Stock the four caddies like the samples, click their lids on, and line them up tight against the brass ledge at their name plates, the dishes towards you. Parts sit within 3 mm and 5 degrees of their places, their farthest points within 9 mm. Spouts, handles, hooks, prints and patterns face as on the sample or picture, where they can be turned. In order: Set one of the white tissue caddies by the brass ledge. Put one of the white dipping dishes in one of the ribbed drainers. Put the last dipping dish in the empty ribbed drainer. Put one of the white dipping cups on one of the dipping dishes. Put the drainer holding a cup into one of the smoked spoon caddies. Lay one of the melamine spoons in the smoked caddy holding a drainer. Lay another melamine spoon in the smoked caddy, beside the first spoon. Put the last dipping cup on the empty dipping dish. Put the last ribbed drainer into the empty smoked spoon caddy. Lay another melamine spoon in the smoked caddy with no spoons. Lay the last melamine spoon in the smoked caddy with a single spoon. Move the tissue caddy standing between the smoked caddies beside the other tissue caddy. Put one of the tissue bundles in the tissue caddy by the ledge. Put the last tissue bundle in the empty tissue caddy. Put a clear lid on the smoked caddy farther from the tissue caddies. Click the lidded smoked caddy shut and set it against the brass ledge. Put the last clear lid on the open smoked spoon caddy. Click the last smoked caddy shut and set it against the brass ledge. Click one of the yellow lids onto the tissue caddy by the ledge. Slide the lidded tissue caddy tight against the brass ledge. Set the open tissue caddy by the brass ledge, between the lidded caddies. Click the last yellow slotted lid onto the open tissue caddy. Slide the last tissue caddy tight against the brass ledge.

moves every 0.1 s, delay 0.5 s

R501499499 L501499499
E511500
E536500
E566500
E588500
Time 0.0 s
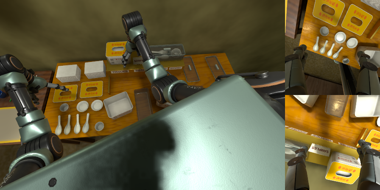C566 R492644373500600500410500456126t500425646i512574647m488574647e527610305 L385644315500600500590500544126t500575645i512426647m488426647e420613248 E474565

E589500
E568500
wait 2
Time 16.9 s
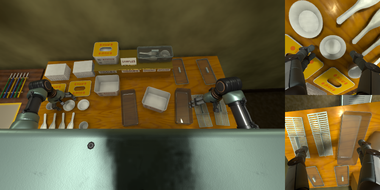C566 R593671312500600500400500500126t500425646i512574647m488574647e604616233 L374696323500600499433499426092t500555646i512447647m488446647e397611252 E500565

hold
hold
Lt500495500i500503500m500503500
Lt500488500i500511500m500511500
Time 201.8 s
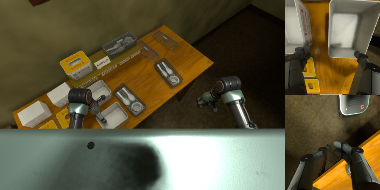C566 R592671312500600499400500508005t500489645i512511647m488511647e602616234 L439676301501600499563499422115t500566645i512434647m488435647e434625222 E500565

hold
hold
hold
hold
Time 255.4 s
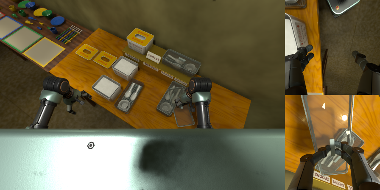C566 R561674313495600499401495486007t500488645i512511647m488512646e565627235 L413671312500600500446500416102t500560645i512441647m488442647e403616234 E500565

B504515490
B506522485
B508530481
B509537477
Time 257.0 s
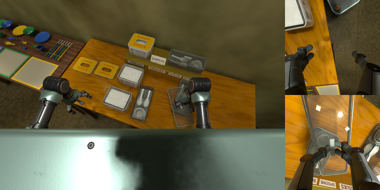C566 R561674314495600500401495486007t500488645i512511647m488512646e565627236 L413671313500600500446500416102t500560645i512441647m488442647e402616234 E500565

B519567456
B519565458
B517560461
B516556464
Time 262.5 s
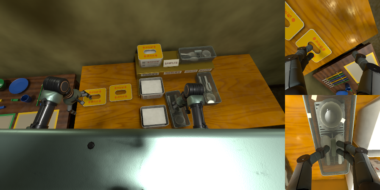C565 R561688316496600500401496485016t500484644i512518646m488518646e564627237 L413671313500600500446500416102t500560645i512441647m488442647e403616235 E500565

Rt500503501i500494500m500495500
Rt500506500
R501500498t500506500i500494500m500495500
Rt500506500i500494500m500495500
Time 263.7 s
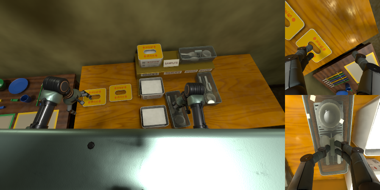C566 R561687314494600498401494485009t500487647i512513648m488513647e564627236 L413671313500600500446500416102t500560645i512441647m488442647e403616234 E500565

R501492499
R503485502
R511481510500501500500
R520481518
R527488524500502500500
R529496527
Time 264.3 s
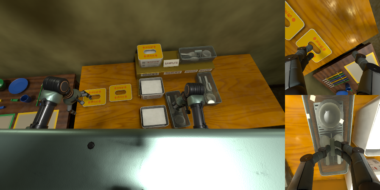C566 R560687314494600498401494485007t500488645i512512647m488512646e564627235 L413671312500600500446500416102t500560645i512441647m488442647e402616234 E500565

R530499528500502500500
R530500528501502499500
R530500527501502499500
R529500526500502500500
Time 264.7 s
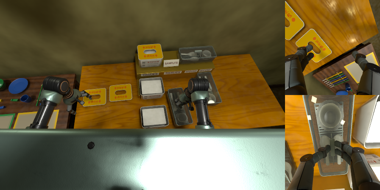C566 R565681318494600498401494486007t500488645i512512647m488512646e570627240 L413671313500600500446500416102t500560645i512441647m488442647e403616234 E500565

R529500527500502500500
R528503526
R522506520501501499500
R514508512
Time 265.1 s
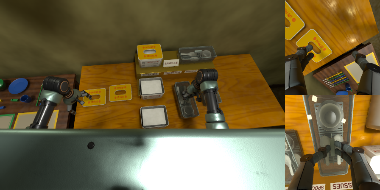C566 R577681330494600498401494489007t500488645i512512647m488512646e579624251 L413671312500600500446500416102t500560645i512441647m488442647e402616233 E500565

R507505505
hold
R499498498500500500500
hold
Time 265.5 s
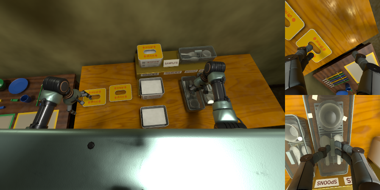C566 R590682342494600498401494491007t500488645i512512647m488512646e586619264 L413671312500600500446500416102t500560645i512441647m488442647e402616233 E500565

hold
hold
hold
hold
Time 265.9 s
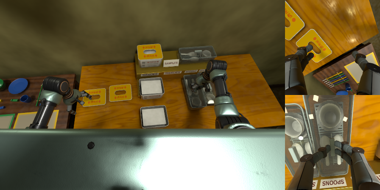C566 R593685346495600499400495492007t500488645i512512647m488512646e587618267 L413671312500600500446500416102t500560645i512441647m488442647e402616233 E500565

hold
hold
hold
hold
hold
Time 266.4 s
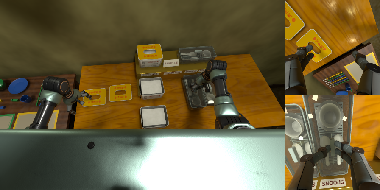C566 R593685346495600499400495492007t500488645i512512647m488512646e587618267 L413671312500600500446500416102t500560645i512441647m488442647e402616233 E500565

R502501503
R504503507
R504503509
R503503509t500511495i500490496m500491496
R501501507t500504499i500497499m500497499
R500499505t500499500i500501500m500501500
R500498503t500498500i500502500m500502500
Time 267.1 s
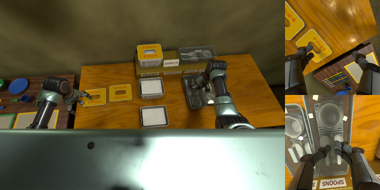C566 R594685346495600499400495492007t500488645i512512647m488512646e586618268 L413671312500600500446500416102t500560645i512441647m488442647e402616233 E500565

Rt500497500i500503500m500503500
Rt500496500i500504500m500504500
Rt500495500i500505500m500505500
hold
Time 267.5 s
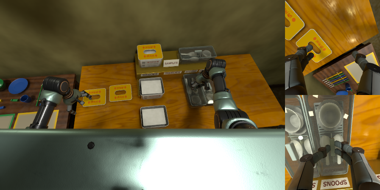C566 R595687350495600498400495492007t500487646i512512647m488512647e586616273 L413671312500600500446500416102t500560645i512441647m488442647e402616233 E500565

hold
hold
hold
R500500498
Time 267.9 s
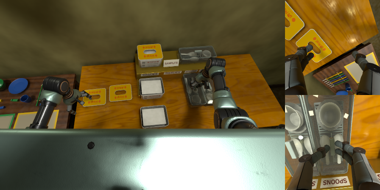C566 R595687351495600499400495492014t500484646i512515647m488515647e585615274 L413671312500600500446500416102t500560645i512441647m488442647e402616233 E500565

R501501498501499500500t500505500i500495500m500495500
R501501498t500506500i500494500
Rt500506500i500494500m500495500
Rt500506500i500494500m500494500
Rt500507499i500499499
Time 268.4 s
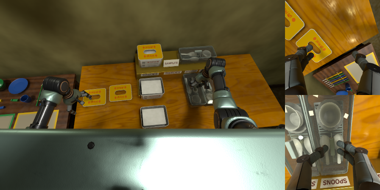C566 R595687351495600499400495492021t500480646i512519647m488519647e585615274 L413671312500600500446500416102t500560645i512441647m488442647e402616233 E500565

Rt500507499i500499499m500499499
Rt500504498i500495498m500497498
Rt500509496i500490497m500492497
Rt500513493i500486495m500487495
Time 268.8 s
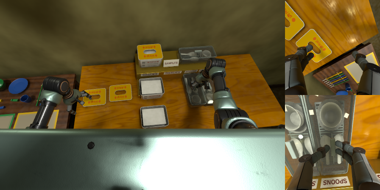C566 R595687351495600500401495491012t500485646i512514647m488515647e586615274 L413671312500600500446500416102t500560645i512441647m488442647e402616233 E500565

Rt500515493i500485495m500486495
Ri500486495
Ri500487495m500488495
hold
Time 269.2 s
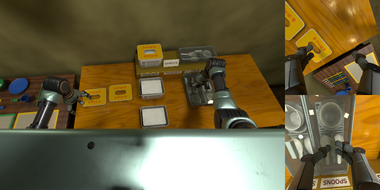C566 R595687351495600500401495491009t500488646i512514647m488514647e586615274 L413671312500600500446500416102t500560645i512441647m488442647e402616233 E500565

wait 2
R500499499
hold
R500500500500499500500t500511495i500490496m500491497
Rt500504499i500497499m500497499
Rt500499500i500501500m500501500
Rt500498500i500502500m500502500
Rt500497500i500503500m500503500
Rt500495500i500504500m500504500
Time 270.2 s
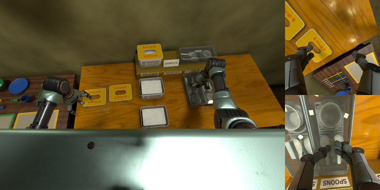C566 R595687351495600499401495491007t500488645i512512647m488512646e586615274 L413671312500600500446500416102t500560645i512441647m488442647e402616233 E500565

Rt500492500i500506500m500506500
Rt500491501i500504500m500504500
Rt500492501
Rt500494501
Rt500495501
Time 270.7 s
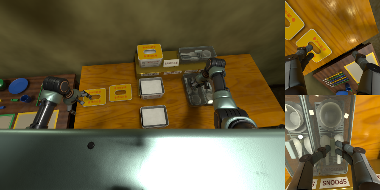C566 R595688351495600499401495490011t500487645i512515647m488515647e585615274 L413671312500600500446500416102t500560645i512441647m488442647e402616233 E500565

hold
hold
hold
hold
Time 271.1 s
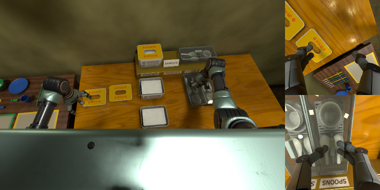C566 R595687351495600499401495490023t500480645i512519647m488519647e586615274 L413671312500600500446500416102t500560645i512441647m488442647e402616233 E500565

hold
Rt500498501
Ri500500499
hold
Rt500498501
hold
Rt500499501
R501500498500501501500
Rt500503500i500496500m500495500
R501501497t500505500
Rt500506500i500496500m500495500
Rt500505500i500496500m500494500
Rt500506500i500496501m500499500
Rt500506499i500495500
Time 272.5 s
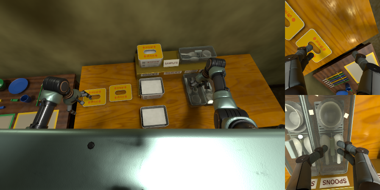C566 R595687351495600500401495491023t500479646i512519646m488519647e586615274 L413671312500600500446500416102t500560645i512441647m488442647e402616233 E500565

Rt500506500i500501500
Rt500506499
Rt500505498i500494498m500495498
Rt500510495i500488496m500490496
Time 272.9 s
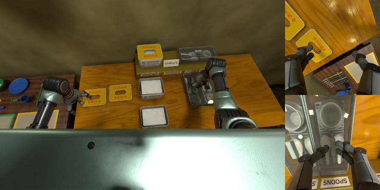C566 R595687351495600500401495491014t500484646i512515647m488514647e586615274 L413671312500600500446500416102t500560645i512441647m488442647e402616233 E500565

Rt500514493i500484494m500486494
Rm500487495
Ri500487495
hold
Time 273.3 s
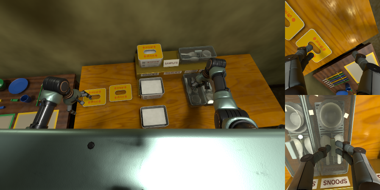C566 R595687351495600500401495491010t500488646i512515647m488515647e586615274 L413671312500600500446500416102t500560645i512441647m488442647e402616233 E500565

Rm500489496
hold
R500499499
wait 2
R500500500t500510495i500490496m500491497
Rt500504499i500497499m500497499
Rt500499500i500501500m500501500
Rt500498500i500502500m500502500
Rt500497500i500503500m500503500
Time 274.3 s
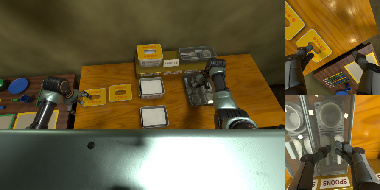C566 R595688351494600499401494491007t500489645i512513647m488513646e586615274 L413671312500600500446500416102t500560645i512441647m488442647e402616233 E500565

R500500500t500495500i500504500m500504500
Rt500492501i500505500m500505500
Rt500491501i500503500m500503500
Rt500491501
Rt500492501
hold
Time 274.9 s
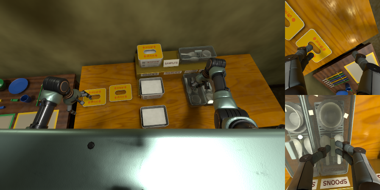C566 R595688351494600499401494491010t500487645i512515647m488515647e586615274 L413671312500600500446500416102t500560645i512441647m488442647e402616233 E500565

hold
hold
Rt500497501
hold
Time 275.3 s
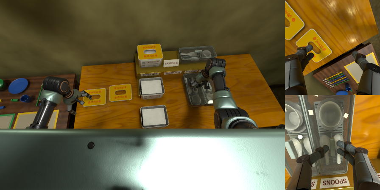C566 R595687351494600499401494491021t500481645i512519647m488519647e586615274 L413671312500600500446500416102t500560645i512441647m488442647e402616233 E500565

Rt500498501
hold
Rt500499501
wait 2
R501500498500500500500t500499501
R501501497t500503501i500495500m500496500
Rt500505500m500495500
R500501497t500505500i500495500m500495500
Rt500506500i500494500m500495500
Rt500506500i500499500m500499500
Rt500506500
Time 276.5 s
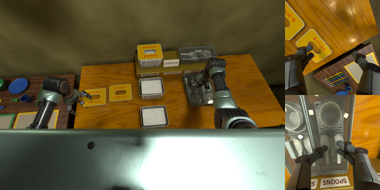C566 R595687351495600500401495491023t500479646i512519647m488519647e586615274 L413671312500600500446500416102t500560645i512441647m488442647e402616233 E500565

Rt500507499
Rt500507499
Rt500502499i500498499m500499499
Rt500506498i500493498m500494498
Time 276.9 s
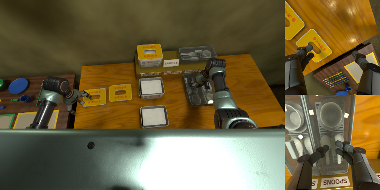C566 R595687351495600500401495491015t500483646i512515647m488515647e586615274 L413671312500600500446500416102t500560645i512441647m488442647e402616233 E500565

Rt500511495i500488496m500489496
Rt500515493i500486495m500486495
hold
Rt500515493
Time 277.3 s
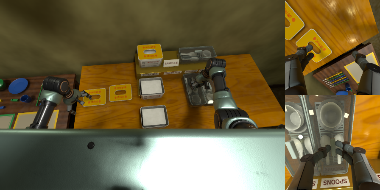C566 R595687351495600500401495491010t500488646i512515647m488515647e586615274 L413671312500600500446500416102t500560645i512441647m488442647e402616233 E500565

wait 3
R500499499500500500500
hold
R500500500500500499500t500511495i500491496m500491497
Rt500504498i500497499m500497499
Rt500499500i500501500m500501500
Rt500498500i500502500m500502500
Rt500497500i500503500m500503500
Rt500496500i500504500m500504500
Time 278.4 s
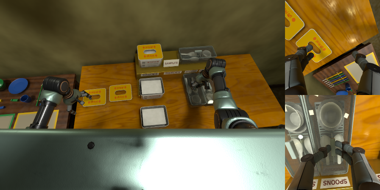C566 R595687351495600499401495491007t500489645i512513647m488513646e586615274 L413671312500600500446500416102t500560645i512441647m488442647e402616233 E500565

Rt500491500i500505500m500506500
Rt500490500i500503500m500503500
Rt500491501
Rt500493501
hold
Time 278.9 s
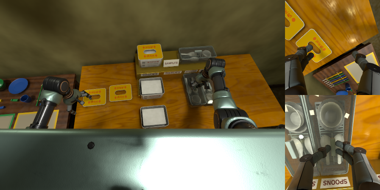C566 R595688351496600499401496491011t500487645i512516647m488516647e585615274 L413671312500600500446500416102t500560645i512441647m488442647e402616233 E500565

hold
Rt500498501
hold
Rt500499501
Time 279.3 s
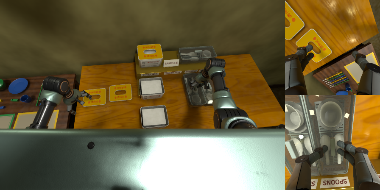C566 R595688351496600500401496491024t500479645i512519647m488520647e585615274 L413671312500600500446500416102t500560645i512441647m488442647e402616233 E500565

Rt500500501
hold
hold
Rt500501500
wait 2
R500494499 L501505505500497500500t500508500i500491500m500491500
R500486498t500501500 L501511512500493500500t500515500i500485499m500485499
R500477497 L502519520500486500500t500518497i500481497m500481497
R500473492 L503526527500480500500
R500476477 L504531533500474500500t500507498
R498482461500500499500 L504534536501470500500t500503499i500498499
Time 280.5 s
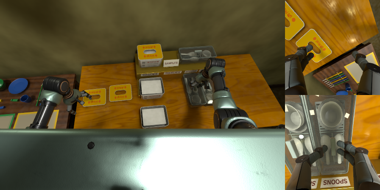C566 R595687351496600499401496491024t500479646i512519647m488520647e585615274 L413672313500600500447500415102t500561645i512441647m488442647e402616233 E500565

R497488448 L504532534501472501500
R497491441500500499500 L503529530501476501500t500499500
R497493440500500499500 L502522523501483500500
R497494447500499499500 L501516514501490500500
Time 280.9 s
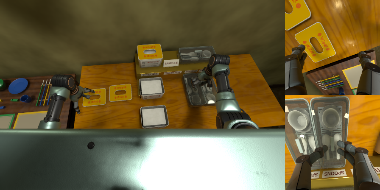C566 R595678349496600500400496491023t500479646i512519647m488520647e587616271 L414681322500600499468499405126t500579643i512422645m488423645e411620241 E500565

R497496460 L500508506
R498497472
R499498487 L500499500
hold
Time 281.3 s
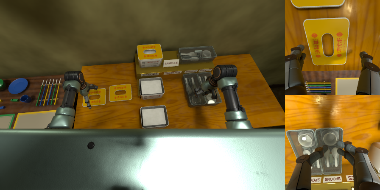C566 R594673327498600500400498491023t500480646i512519647m488519647e595619250 L415695337500600499506499400126t500580643i512421644m488422644e421622257 E500565

hold
hold
hold
R500499498
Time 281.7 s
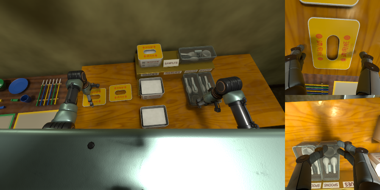C566 R593672312499600500401499490023t500480646i512519647m488519647e604616234 L415698340500600500512500401126t500580643i512421644m488422644e424621263 E500565

hold
hold
hold
hold
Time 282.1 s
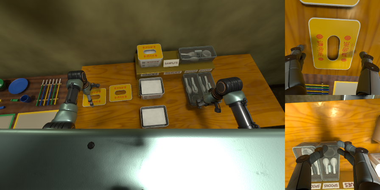C566 R593672312499600500401499490023t500480646i512519647m488519647e604615233 L415698340500600500511500401126t500580643i512421644m488422644e424621262 E500565

L499505499
L499512499t500495503i500505503m500505503
L499514499t500494503i500506503
L500512499i500506502m500506502
L500507499t500496501i500507501m500507501
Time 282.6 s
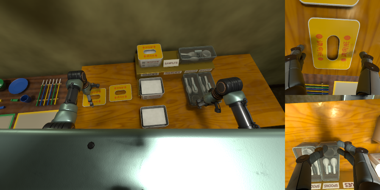C566 R593672312499600500401499490023t500480646i512519647m488519647e604615233 L415698340500600500511500401126t500580643i512421644m488422644e424621262 E500565

L500502499500500500500m500505500
Lt500502499i500501500m500501500
Lt500498501i500502501m500501501
Lt500493503i500504502m500504502
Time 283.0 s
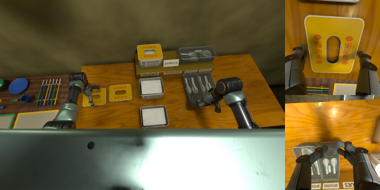C566 R593672312499600500401499490023t500480646i512519647m488519647e604615233 L415703340500600500511500401126t500576645i512425646m488425646e424621264 E500565

Lt500490504i500507503m500507503
hold
Lt500490504i500509502m500508502
L500499499
L500494498500499500500
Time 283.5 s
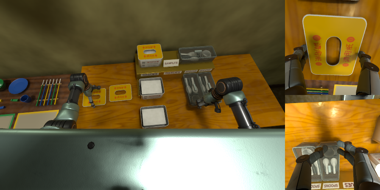C566 R593672312499600500401499490023t500480646i512519647m488519647e604615233 L415704340500600500511500401126t500576645i512429646m488429647e425621265 E500565

L500488497500498500500i500507501
L501479493500495500500
L502471487500491500500
L504462479500485500500
L506458474500480500500
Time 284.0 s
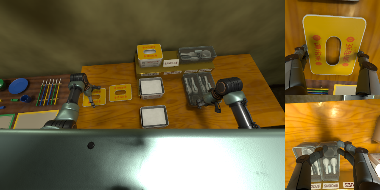C566 R593672312499600500401499490023t500480646i512519647m488519647e604615233 L415704340500600500511500401126t500574646i512430647m488430647e425621265 E500565

L505461475500481500500
L504467479500484500500
L503476483500488500500
L503487489499493500500
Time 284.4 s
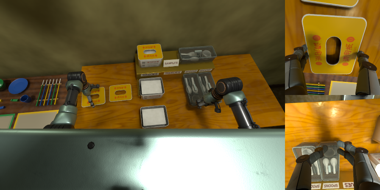C566 R593672312499600500401499490023t500480646i512519647m488519647e604615232 L416696337500600500519500402126t500574646i512430646m488430647e423622259 E500565

L501494494499497500500
hold
Lt500490503i500508503
hold
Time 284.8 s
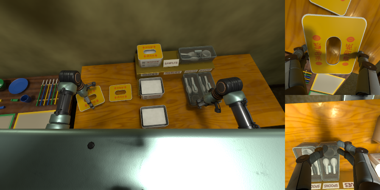C566 R593672312499600500401499490023t500480646i512519647m488519647e604615233 L418680327499600500544501410126t500574646i512430646m488430647e418623248 E500565

L500499499 B500499499
B500493493
B500481481
B499467468
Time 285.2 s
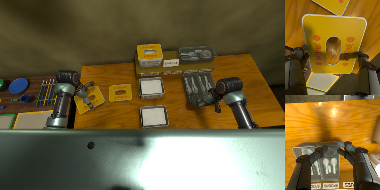C566 R593672312499600500401499490023t500480646i512519647m488519647e604615233 L419676324499600499550500413126t500574646i512430646m488430647e417622245 E500565

B498455456
B497446447
B497439440
B497436436
